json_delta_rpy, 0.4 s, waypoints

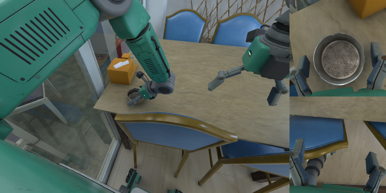R 397 -120 1013, 0 0 -100, 0 -100 0, 116. L 491 235 769, 6 71 -71, 100 -9 0, 116. Base. Camera 116 28 1240, 62 25 -75, 37 -93 0

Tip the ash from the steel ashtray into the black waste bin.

{"right": {"position": {"x": -0.2, "y": 0.3, "z": -0.4}, "rotation": {"roll": 0.0, "pitch": -0.1, "yaw": 0.0}}, "left": {"position": {"x": 0.5, "y": 0.1, "z": -0.3}, "grip": 0.58}}
